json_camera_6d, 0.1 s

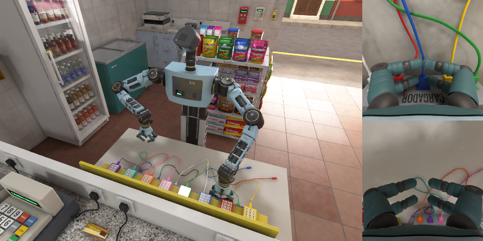R -232 141 1330, -1 79 61, 95 20 -26, 18, tips 19 -17 109, 19 17 109, -19 17 109, -19 -17 109. L 221 431 1075, 0 80 60, 93 23 -30, 0, tips 19 6 106, 19 -7 107, -19 -14 107, -19 14 107. Base. Camera 1013, 0 -80 -61
{"right": {"position": [-0.232, 0.141, 1.330], "rotation": [0.327, -0.573, 0.752, 0.945, 0.204, -0.255], "gripper": 0.018, "thumb": [0.019, -0.017, 0.109], "index": [0.019, 0.017, 0.109], "middle": [-0.019, 0.017, 0.109], "ring": [-0.019, -0.017, 0.109]}, "left": {"position": [0.221, 0.431, 1.075], "rotation": [0.375, -0.553, 0.744, 0.927, 0.227, -0.299], "gripper": 0.000, "thumb": [0.019, 0.006, 0.106], "index": [0.019, -0.007, 0.107], "middle": [-0.019, -0.014, 0.107], "ring": [-0.019, 0.014, 0.107]}, "base": [0.000, 0.000, 0.000]}

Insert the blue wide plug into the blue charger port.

{"right": {"position": [-0.232, 0.141, 1.330], "rotation": [0.327, -0.573, 0.752, 0.945, 0.203, -0.256], "gripper": 0.018, "thumb": [0.019, -0.018, 0.109], "index": [0.019, 0.017, 0.109], "middle": [-0.019, 0.017, 0.109], "ring": [-0.019, -0.017, 0.109]}, "left": {"position": [0.221, 0.432, 1.074], "rotation": [0.376, -0.558, 0.740, 0.927, 0.226, -0.300], "gripper": 0.023, "thumb": [0.019, 0.020, 0.109], "index": [0.019, -0.020, 0.109], "middle": [-0.019, -0.020, 0.109], "ring": [-0.019, 0.019, 0.109]}, "base": [0.000, 0.000, 0.000]}
